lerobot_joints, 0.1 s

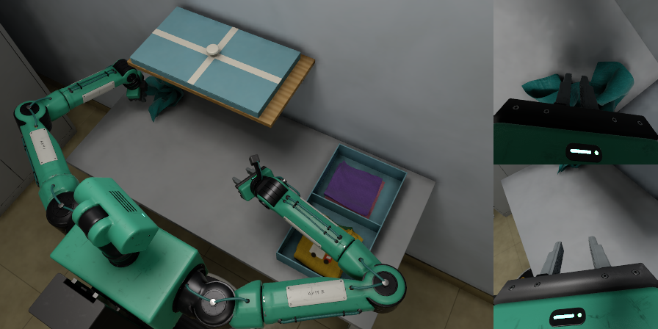R joints 96 57 -95 135 81 -37 16, 466 -67 226, 29 73 -62, 93 -37 0, 43. L joints 92 64 -105 78 86 -67 -46, 658 554 52, 19 8 -98, 86 47 20, 15. Torso joints 585. Base. Camera -51 -509 1452, 39 32 -86, 52 -85 -8
{"right_j1.pos": 96.0, "right_j2.pos": 57.4, "right_j3.pos": -94.5, "right_j4.pos": 134.9, "right_j5.pos": 80.5, "right_j6.pos": -37.2, "right_j7.pos": 15.6, "right_grip.pos": 39, "left_j1.pos": 91.5, "left_j2.pos": 64.3, "left_j3.pos": -105.4, "left_j4.pos": 78.3, "left_j5.pos": 86.1, "left_j6.pos": -66.9, "left_j7.pos": -45.6, "left_grip.pos": 14, "t1.pos": 584.9, "forward.pos": 0.0, "left.pos": 0.0, "turn_left.pos": 0.0}

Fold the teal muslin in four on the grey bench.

{"right_j1.pos": 96.0, "right_j2.pos": 57.4, "right_j3.pos": -94.5, "right_j4.pos": 135.0, "right_j5.pos": 80.5, "right_j6.pos": -37.2, "right_j7.pos": 15.6, "right_grip.pos": 39, "left_j1.pos": 89.9, "left_j2.pos": 58.9, "left_j3.pos": -104.6, "left_j4.pos": 70.8, "left_j5.pos": 89.2, "left_j6.pos": -69.2, "left_j7.pos": -48.9, "left_grip.pos": 14, "t1.pos": 584.9, "forward.pos": 0.0, "left.pos": 0.0, "turn_left.pos": 0.0}
